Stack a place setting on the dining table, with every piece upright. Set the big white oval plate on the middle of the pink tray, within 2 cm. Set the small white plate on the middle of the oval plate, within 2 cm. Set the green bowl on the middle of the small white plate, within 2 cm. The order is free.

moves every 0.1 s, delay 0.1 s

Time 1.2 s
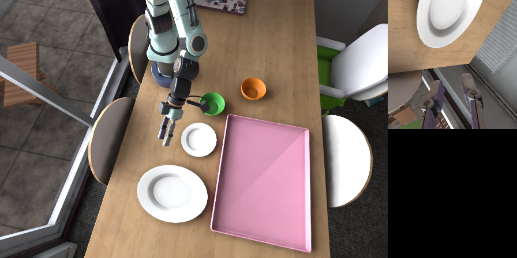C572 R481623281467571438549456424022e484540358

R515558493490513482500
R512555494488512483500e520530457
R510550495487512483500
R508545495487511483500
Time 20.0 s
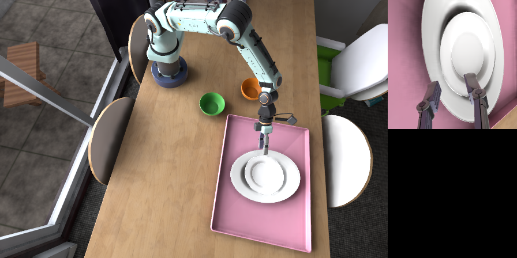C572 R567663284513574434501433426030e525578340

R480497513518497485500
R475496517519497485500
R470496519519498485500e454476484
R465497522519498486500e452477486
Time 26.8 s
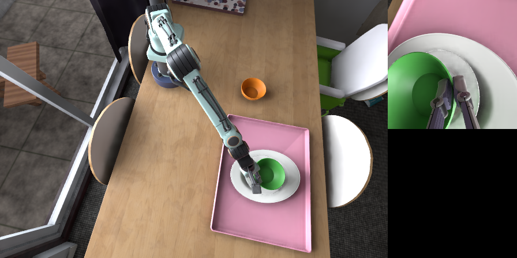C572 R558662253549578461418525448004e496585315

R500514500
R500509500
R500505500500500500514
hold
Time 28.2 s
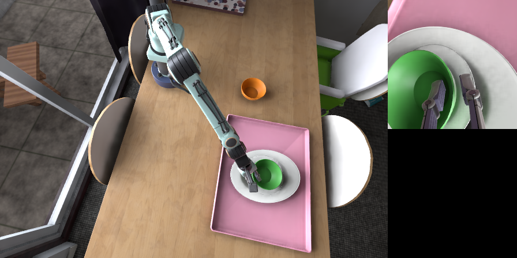C572 R556665254549578461418525448020e496587315

R479462516500500500540
R475457520500499500540e474454517
R472454523500500500540e472453521
R472455523500500500540
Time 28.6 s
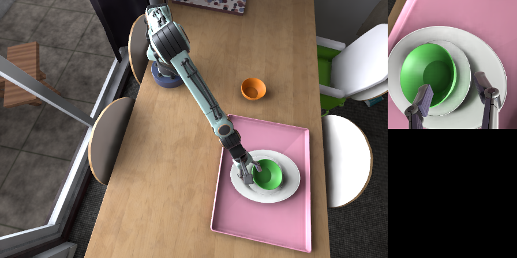C572 R549652260549578461418525448060e490574319

R476464519500500500522
R482474514
R490485508
R496493504
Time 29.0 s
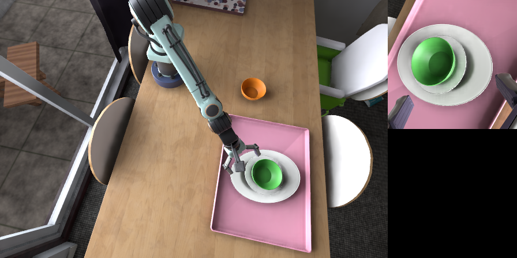C572 R542640266549578460418525448091e482561326

hold
hold
hold
hold
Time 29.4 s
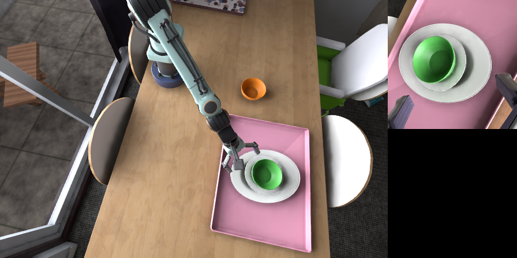C572 R541639266549578460418525448091e481559327

hold
hold
hold
hold
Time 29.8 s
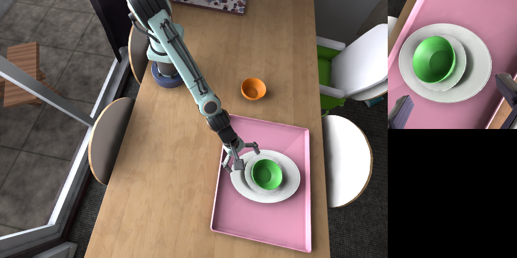C572 R541639266549578461418525448091e481559327

hold
hold
hold
hold
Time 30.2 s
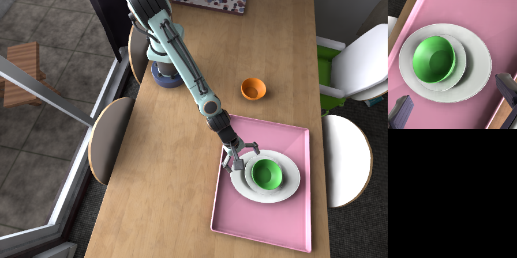C572 R541639266549578461418525448091e481559327

done
